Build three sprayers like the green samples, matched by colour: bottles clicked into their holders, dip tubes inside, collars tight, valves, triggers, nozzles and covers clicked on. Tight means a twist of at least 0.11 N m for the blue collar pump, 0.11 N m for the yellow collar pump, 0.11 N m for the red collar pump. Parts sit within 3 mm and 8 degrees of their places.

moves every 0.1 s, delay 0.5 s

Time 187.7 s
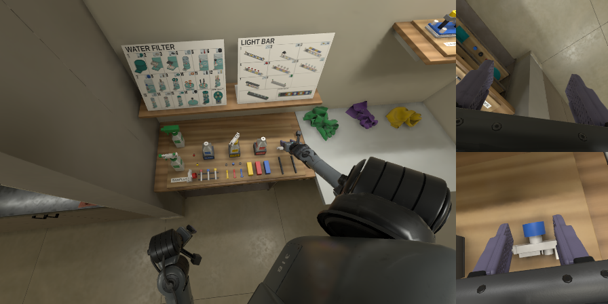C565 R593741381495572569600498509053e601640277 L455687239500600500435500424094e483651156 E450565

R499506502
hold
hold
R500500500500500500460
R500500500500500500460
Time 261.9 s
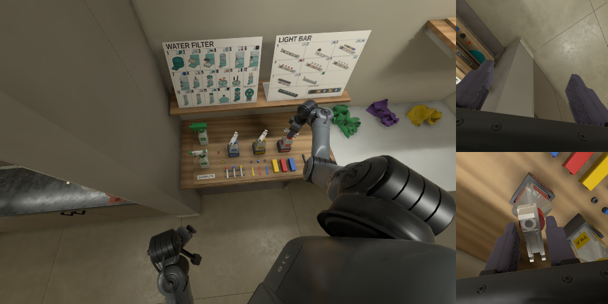C564 R596711380500600500441500419036e585642298 L461687240500600500436500423094e491652157 E450565

hold
R500500500500500500492
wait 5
R500501500500508500500
R500503500500518500500
R500503500500531500500
R500503499501543500500
R500503499501548500500
R500503500500550500500
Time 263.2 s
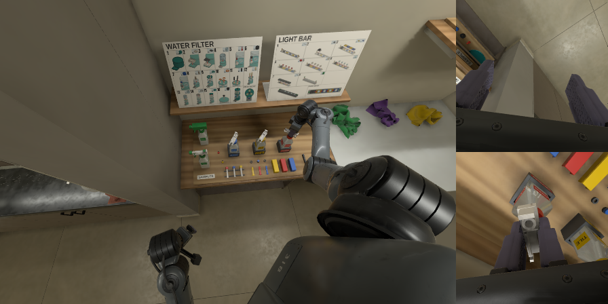C564 R596711380500600500437500422021e585642298 L461687240500600500436500423094e491652157 E450565

R500502500500550500500
R500502499501550500500
R500502500500550500500
R500502500500550500500
R500502499500550500500
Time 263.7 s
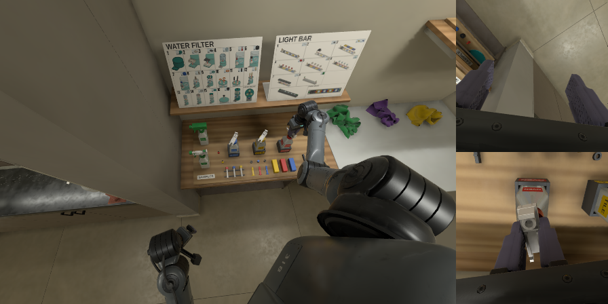C564 R596711380500600499401500487021e579645295 L461687240500600500436500423094e491652157 E450565

R500502500500550500500
R500502500500550499500
R500502500500550499500
R500501499500550500500
R500501499500550500500
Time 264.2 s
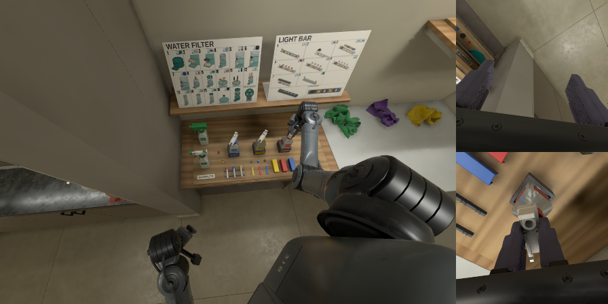C564 R596711380500600500431500572021e575646292 L461687240500600500436500423094e491652157 E450565

R500501500500550499500
R500501500500546500515e498498504
R500501500500528500500
R500501500500510499500
hold
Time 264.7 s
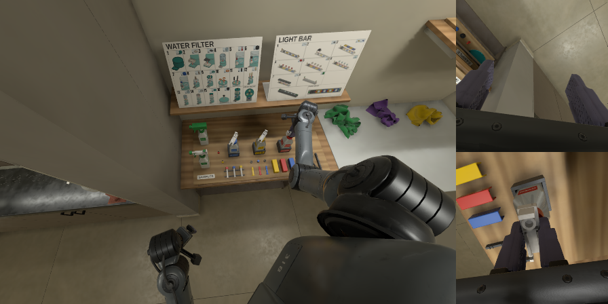C564 R596711380500600500518500598021e572646294 L461687240500600500436500423094e491652157 E450565

hold
hold
R500498500500498500500
R500490500500492500500
R500482500500485500500
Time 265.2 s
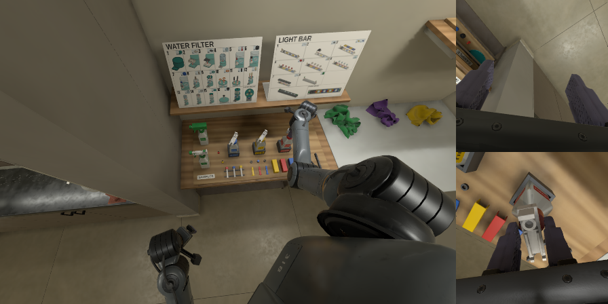C564 R596712380500600500559500581036e572646295 L461687240500600500436500423094e491652157 E450565

R500481500500482500500
R500485500500478501500
R500492500500466500500
R500498500500453500500
R500500499499447500500
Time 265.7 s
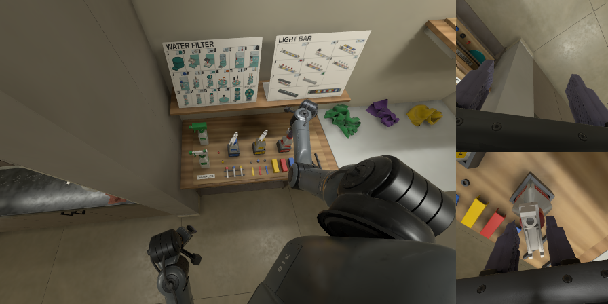C564 R597707380500600500549500587036e573646294 L461687240500600500436500423094e491652157 E450565

R500500500500445500500
R500500500500445500500
R499501500500446500500
R500500501500446501500
R500500500500446501500
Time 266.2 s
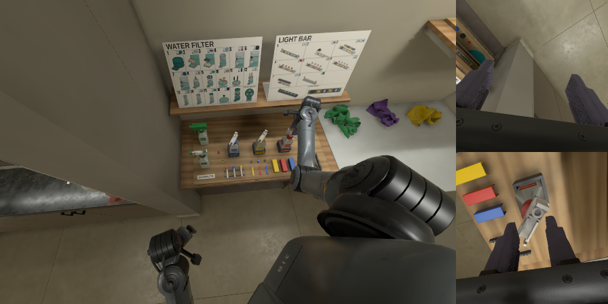C564 R596703379500600500479500598036e574647292 L461687240500600500436500423094e491652157 E450565

R500500500500445500500
R500500500500445500500
R501500500500446500500
R500500500500448500500
R500503500500461500500
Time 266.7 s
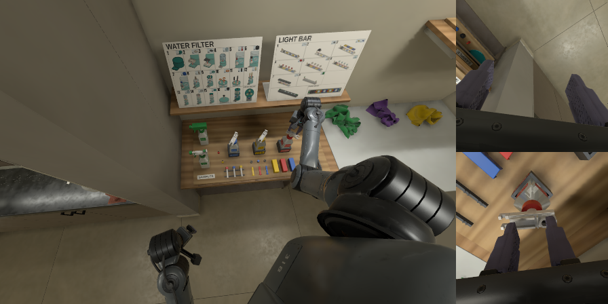C564 R596703380500600500405500532036e575646293 L461687240500600500436500423094e491652157 E450565

R500506500500474500500
R500512500499480500500
R500516500500483500500
R500514500500486500500
R500512500500490500500
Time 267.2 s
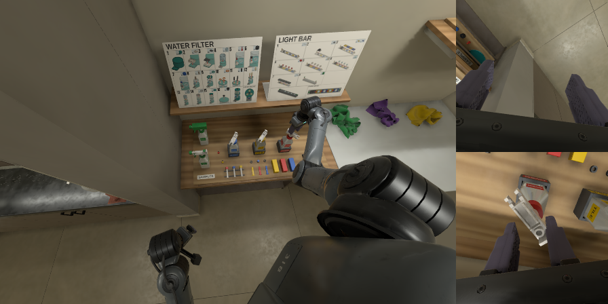C564 R596704380500600500419500441036e577645296 L461687240500600500436500423094e491652157 E450565

R500507500500495500500
hold
hold
R500500500500500500479
hold
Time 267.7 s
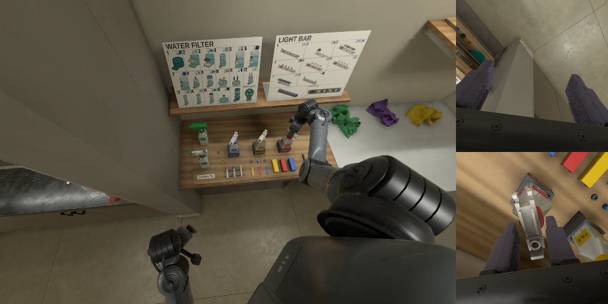C564 R596711380500600500440500420036e583643297 L461687240500600500436500423094e491652157 E450565

hold
hold
hold
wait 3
R500500500500508500491
R500501500500518500500
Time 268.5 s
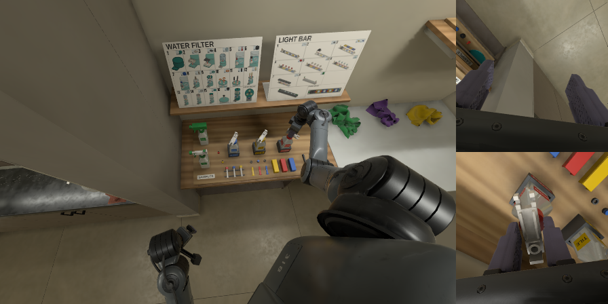C564 R597711379500600500441500419021e583643297 L461687240500600500436500423094e491652157 E450565

R500501500500533500500
R500501500500545500500
R500501500500551500500
R500501500500552500500
R500501500500552500500
R500501500500550500500
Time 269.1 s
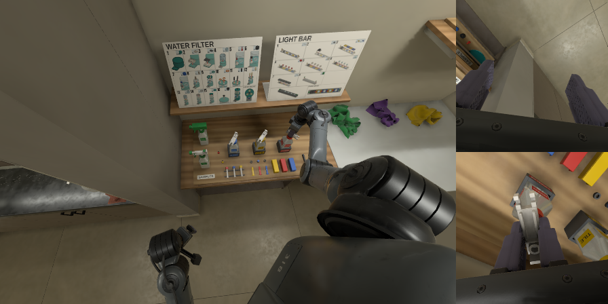C564 R597711379500600499427500432021e581644296 L461687240500600500436500423094e491652157 E450565

R500501500500537499500
R500501500500523499500
R500501500500517500500
R501500500500515500500
R500500500500509500500
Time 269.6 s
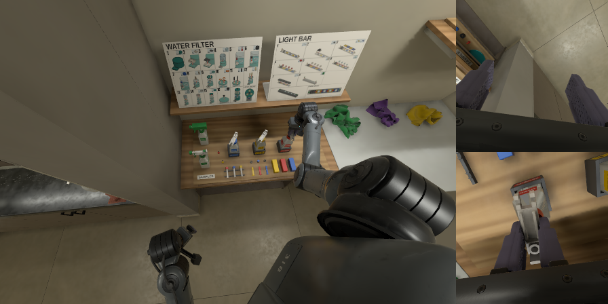C564 R596712379500600500402500521021e576646293 L461687240500600500436500423094e491652157 E450565

hold
hold
R501500500500502500515
hold
hold
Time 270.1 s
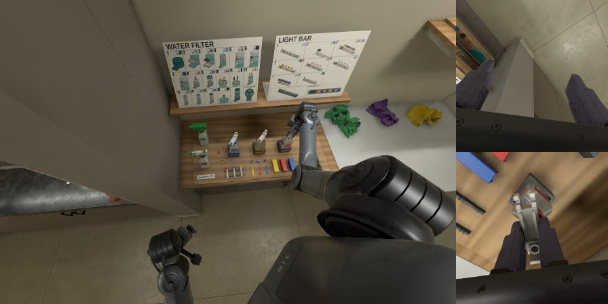C564 R596712379500600500418500558021e575646292 L461687240500600500436500423094e491652157 E450565

hold
hold
hold
hold
hold
R499488500
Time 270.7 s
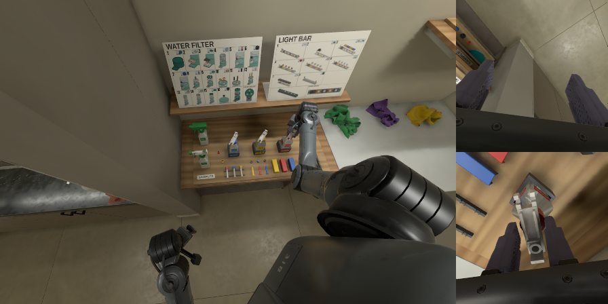C564 R597712379500600500419500559036e575646292 L461687240500600500436500423094e491652157 E450565

R497477499500499500491
R488476491502495499500
R476483481503491499500
R464496474505487500500
R458507473506484500500
R457519474507483499500
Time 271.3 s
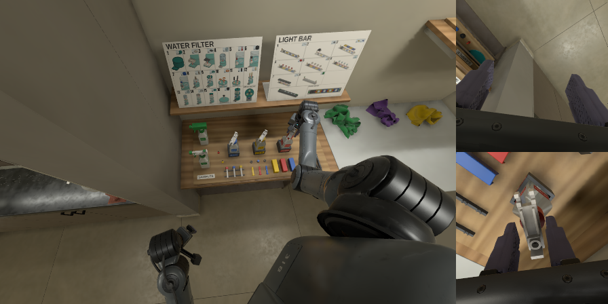C564 R596706379500600500419500558036e574647292 L461687240500600500436500423094e491652157 E450565

R459528476508484499500
R463535479508485499500e510502465
R466539482507485498500e520500473
R470542484507485498500
R472544485508485498500
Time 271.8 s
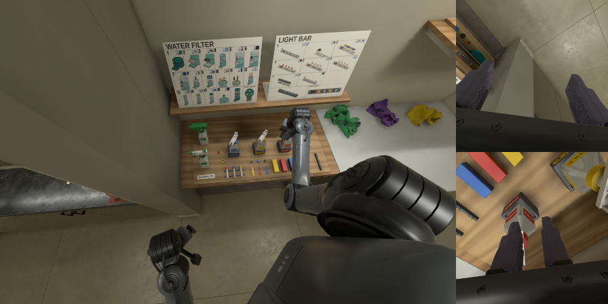C564 R577706367500599510407496537027e567652271 L461687240500600500436500423094e491652157 E450565

R477545486508485498500
R482544487508486498500
R487535490507489498500
R493524493505492498500
R497512497
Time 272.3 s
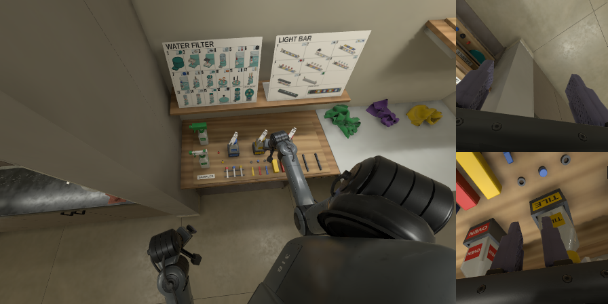C564 R559728357499597524400497508027e577652258 L461687240500600500436500423094e491652157 E450565

hold
hold
hold
R500508501493499500500
R500516501487499499500
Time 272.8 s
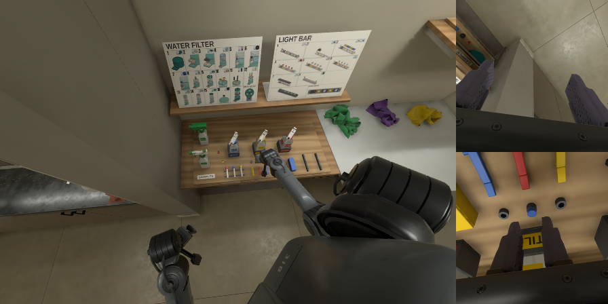C564 R553744352497594534401501490027e582651257 L461687240500600500436500423094e491652157 E450565

R500516502485500498500
R501514499484500498500
R501511499485500499500
R500508500486500499500
R500505499491500499500
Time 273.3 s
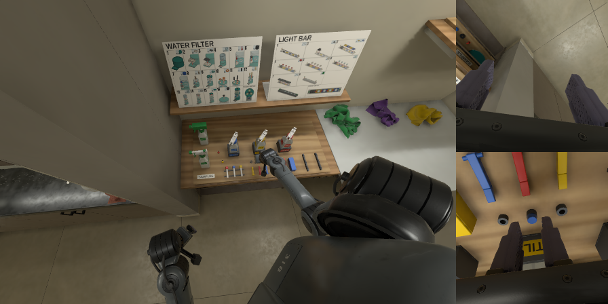C564 R553747352497597525401500489027e580651263 L461687240500600500436500423094e491652157 E450565

hold
hold
R499500500500500500473
hold
hold
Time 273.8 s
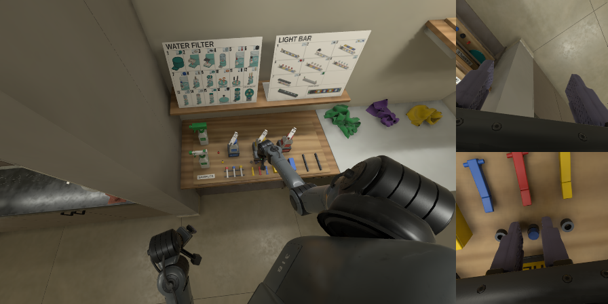C564 R553753352500600500401500489027e572651277 L461687240500600500436500423094e491652157 E450565

hold
hold
hold
hold
hold
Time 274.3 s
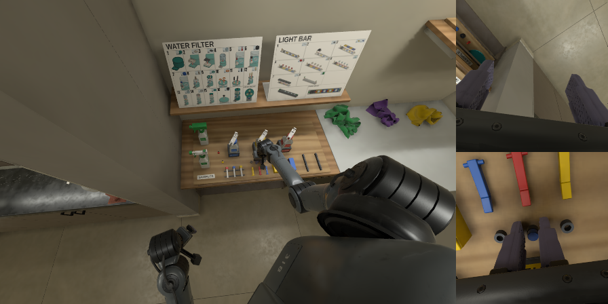C564 R553753351500600500401500489013e572651278 L461687240500600500436500423094e491652157 E450565

R498489498502500501500
R495477497503501503500
R488466497504502505500
R482456499506504506500
R477451503505511506500
R472450507503516507500
R468451514501518507500
R467454517500518507500
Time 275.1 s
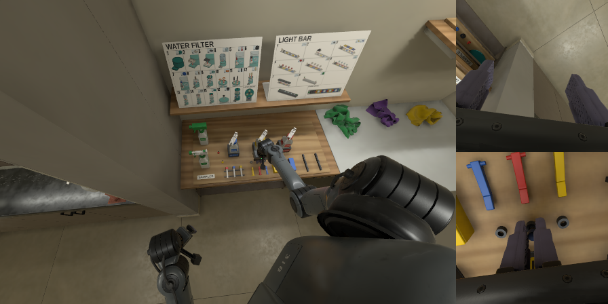C564 R551746351497600503401497490012e572652269 L461687240500600500436500423094e491652157 E450565

R465457521499517507500
R463461524497516507500
R461467529497514507500
R463474530497512506500
R471483525498507504500
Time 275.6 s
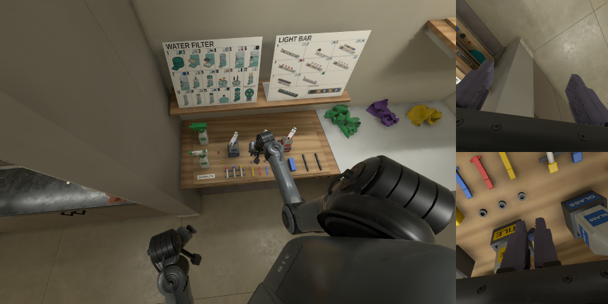C564 R537720355487598512402485514012e560652261 L461687240500600500436500423094e491652157 E450565

R480490519499502503500
R490496510
hold
hold
hold
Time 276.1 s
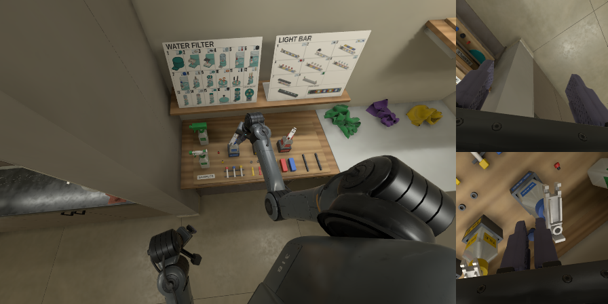C564 R517702369478597511412475540012e548649275 L461687240500600500436500423094e491652157 E450565

R500504500
R500509500
R501511500
R501509500
R502505499
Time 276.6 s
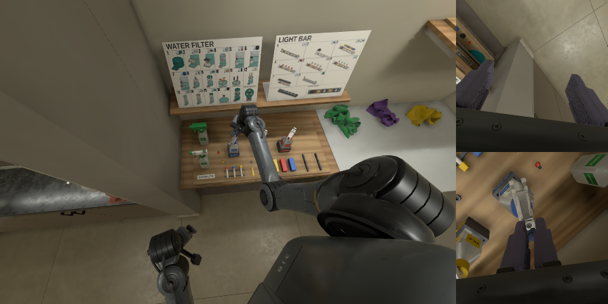C564 R513700372476596511413474541012e546648278 L461687240500600500436500423094e491652157 E450565

R502502498500500499500
R501501499498500495500
R500501499495500491500
R500501500494500489500
R500501500495500489500
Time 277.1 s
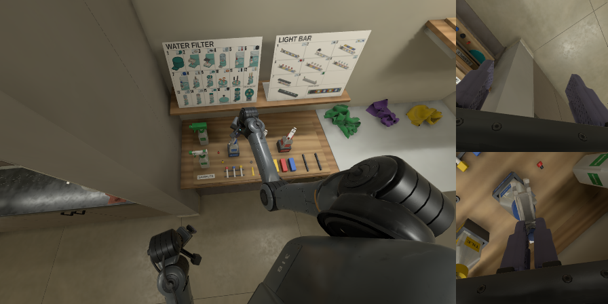C564 R513704372476597511412474541012e546648278 L461687240500600500436500423094e491652157 E450565

R499501500495500490500
R499501499495500491500
R500500499497500494500
hold
hold
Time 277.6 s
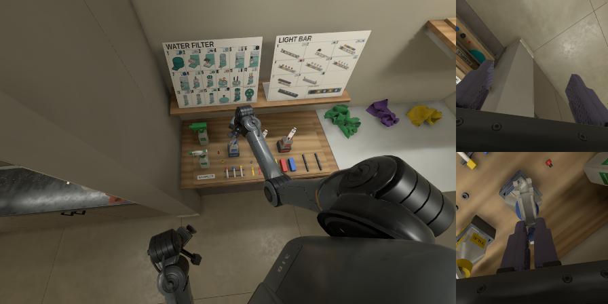C564 R513705372489599505410488542012e552648286 L461687240500600500436500423094e491652157 E450565

hold
R500502500
R500504500
hold
hold
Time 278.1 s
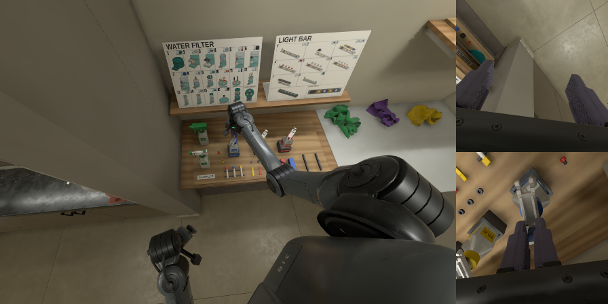C564 R513705372500600500409500542012e553646291 L461687240500600500436500423094e491652157 E450565

R500501500
hold
R500501499
R501504498
R501508497499500500500
R501511496
R502513495
R502513494
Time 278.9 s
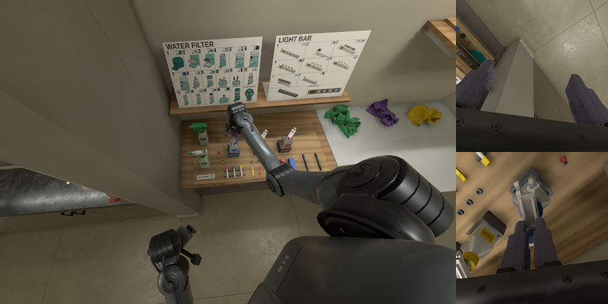C564 R513706373500600500409500542012e553646291 L461687240500600500436500423094e491652157 E450565

hold
hold
hold
hold
R501508495
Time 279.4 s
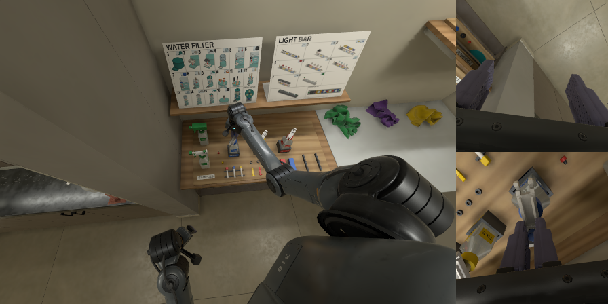C564 R513707373500600501409500542012e553646291 L461687240500600500436500423094e491652156 E450565

R501505497
R500501498499500500500
R500499499
R500498500
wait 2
R500498500500500500511
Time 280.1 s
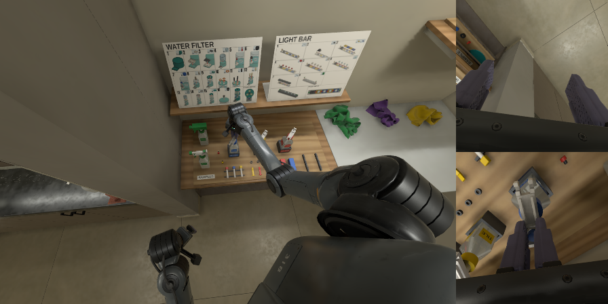C564 R513707373500600500409500542012e553646291 L461687240500600500436500423094e491652156 E450565

hold
hold
hold
hold
hold
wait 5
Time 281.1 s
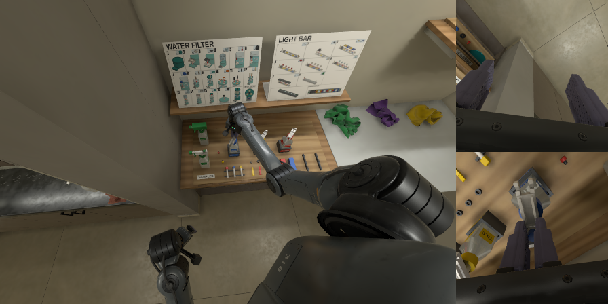C564 R513707373500600500409500542012e553646291 L461687240500600500436500423094e491652157 E450565

hold
R500488498500499500503
R498477494500498501500
R493482477501494502500
R489496459501490503500
R485514451501486503500
R482528457502485502500
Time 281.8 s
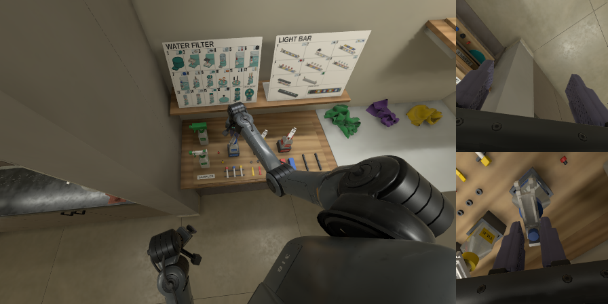C564 R513706372500600500409500542023e553646291 L461687240500600500436500423094e491652157 E450565

R481539467503485501500
R482547476504486500500
R483551486504487499500
R485554493504488498500e503498515
R486553500504490498500
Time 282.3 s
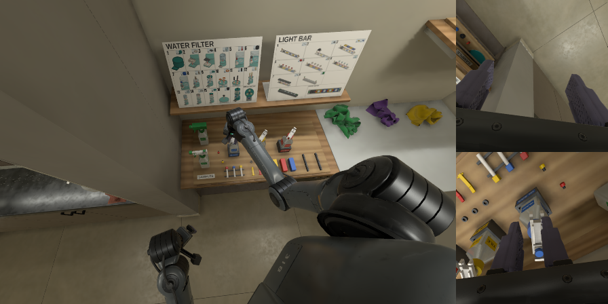C564 R507703355496600502403495525026e556651275 L461687240500600500436500423094e491652157 E450565

R489550503504491498500
R491539505503493498500
R495527505502495498500
R497513503
R500504501
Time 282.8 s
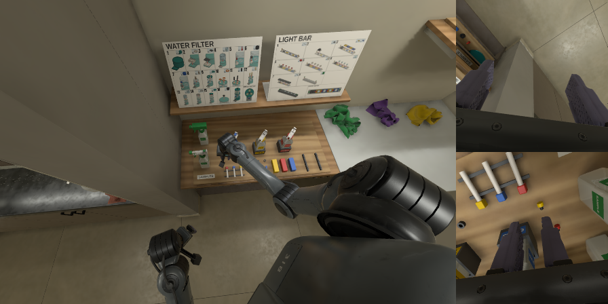C564 R498731346497600508400497500026e558650278 L461687240500600500436500423094e491652157 E450565

R501501500500500500500
hold
R500501500
R500510501
R500520501
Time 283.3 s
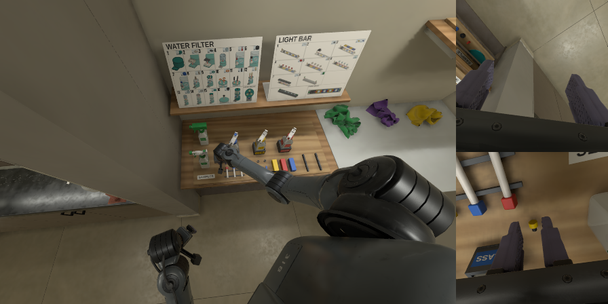C564 R495746347499599512400500491026e552648285 L461687240500600500436500423094e491652157 E450565

R500520501
R500515501
R500508501
hold
hold
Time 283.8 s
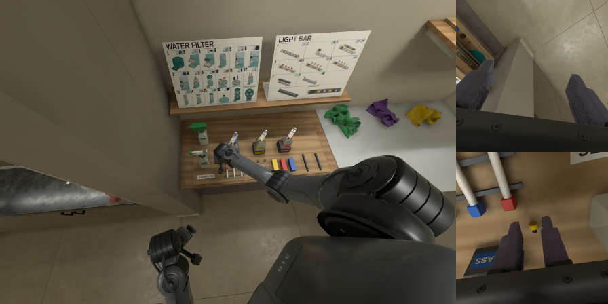C564 R495750348499599512400500491026e549646288 L461687240500600500436500423094e491652157 E450565

R500500499500500500474
hold
hold
hold
hold
hold
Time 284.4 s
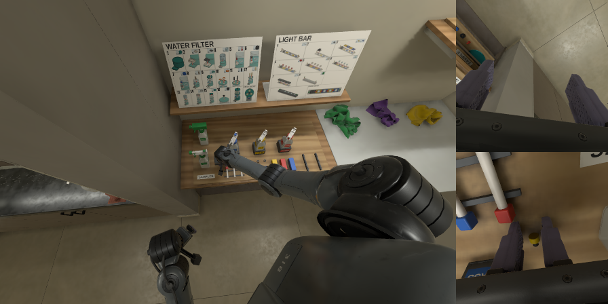C564 R495755348499599512400500491026e546645290 L461687240500600500436500423094e491652157 E450565

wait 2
R500490500
R502479500500500501500
R511473497501499506500
R521470494502498512500
R531466491503498516500
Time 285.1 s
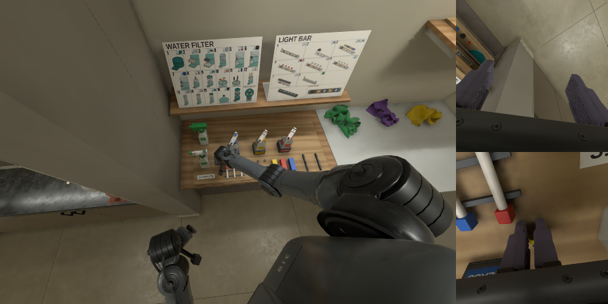C564 R495755348499599512400500491012e546645290 L461687240500600500436500423094e491652157 E450565

R536461492505496519500e541507446
R539457494509490519500e537502451
R541456495513482516500e534497460
R539456496519475513500e539493472
R536455497524471510500e547489480
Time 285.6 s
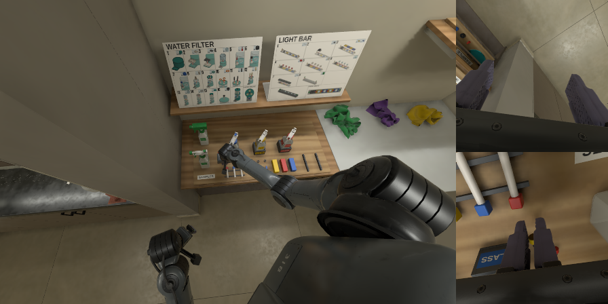C564 R501742346486598513401488489012e565652273 L461687240500600500436500423094e491652157 E450565

R534457500528470505500e549486483
R530460503532471500500e546484484
R526466507535473494500e538483483
R523471511537475489500e529484483
R519478514536479483500e520486484
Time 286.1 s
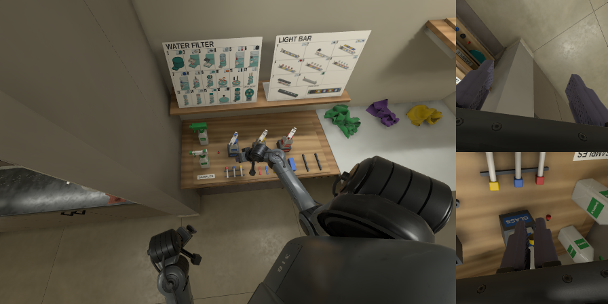C564 R522718343453584526417468454012e587649253 L461687240500600500436500423094e491652157 E450565

R516483516535483478500
R514488518533486474500
R513493520531489471500
R512496521529492469500
R511498520526494467500
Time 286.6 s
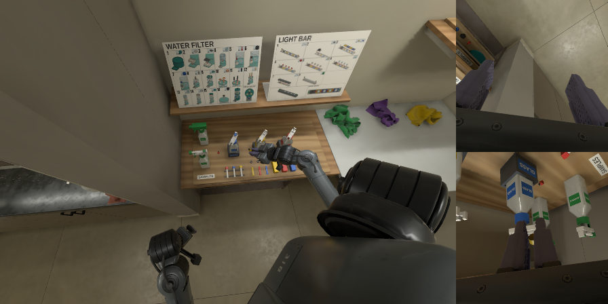C564 R537699347442568545454519413012e606641245 L461687240500600500436500423094e491652157 E450565

R512500521524496465500
R512501521522498464500e480512505
R512502521520501463500
R511503520518502462500
R512504520516504462500
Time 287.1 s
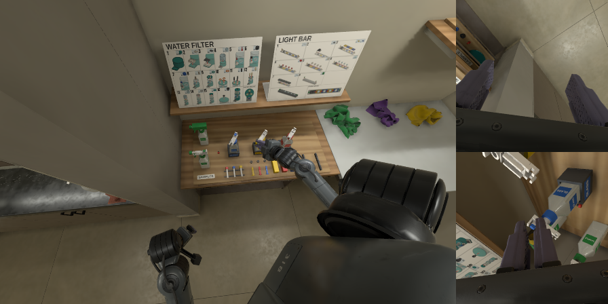C564 R544694357462558572500578437012e607640241 L461687240500600500436500423094e491652157 E450565

R513504519515506462500
R512503518513508462500
R512503518512509463500
R510503516510509468500
R508502512508507475500
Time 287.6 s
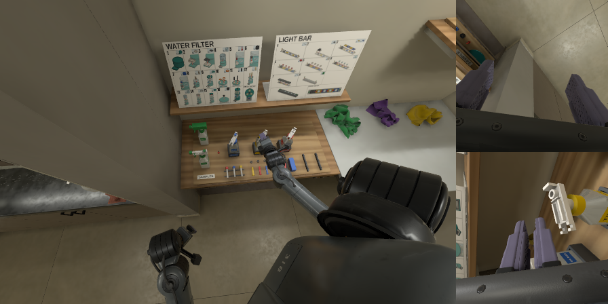C564 R551695369496541591558575469012e595646248 L461687240500600500436500423094e491652157 E450565

R504501506504504486500
R501500502501502495500
hold
R500500500
hold
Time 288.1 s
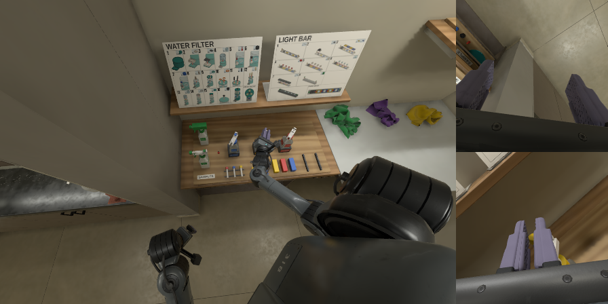C564 R557696378528510596590532471012e576652263 L461687240500600500436500423094e491652157 E450565

hold
R500505500
R500509500
R499510500
R500509499
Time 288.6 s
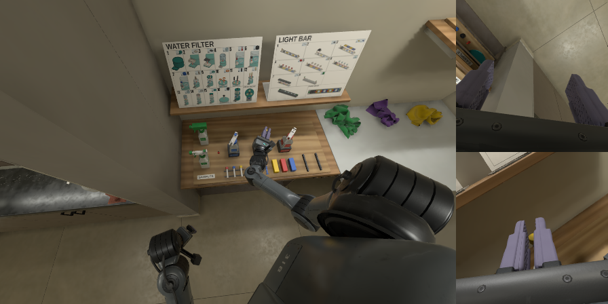C564 R558697379531506595592525469012e574652264 L461687240500600500436500423094e491652157 E450565

R502506498
R502503499499500499500
R500501500496500494500
R498501501492500488500
R497501502490500486500
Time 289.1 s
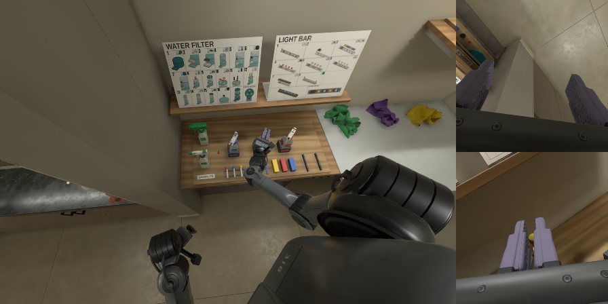C564 R558700379531505595592525469012e572652266 L461687240500600500436500423094e491652157 E450565

R497500502491500487500
R498500501495500492500
hold
R500500500
hold
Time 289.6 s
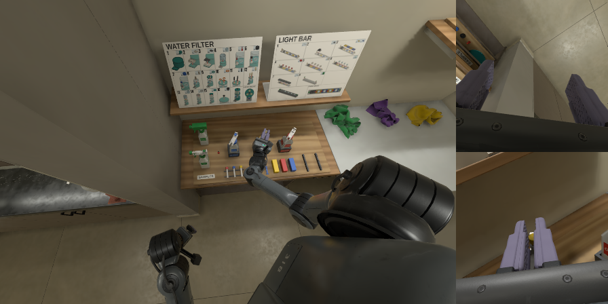C564 R557701379532510594594508467012e573652267 L461687240500600500436500423094e491652157 E450565

hold
hold
R500502500
R500504500
R500503500
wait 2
R500505499499500500500
